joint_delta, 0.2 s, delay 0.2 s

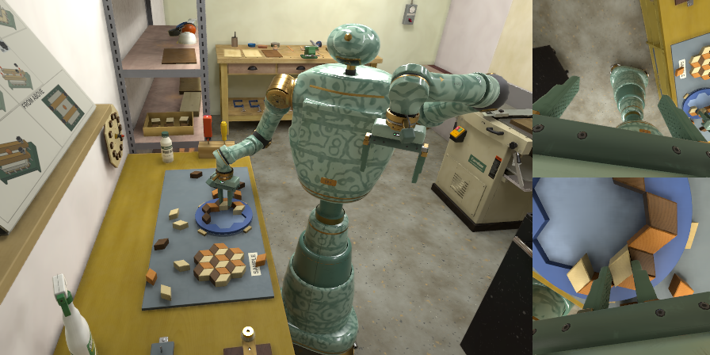R joints -25 21 21 125 74 -128 41, 212 -399 62, 0 0 -100, 1 -100 0, 29. L joints 129 32 -110 80 161 -120 86, 481 200 502, 0 0 -100, 0 -100 0, 110. Torso joints 480. Base. Camera 1299 205 935, -80 -31 -52, -39 92 4

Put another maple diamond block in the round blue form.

R499499499501499501500515 B500500500
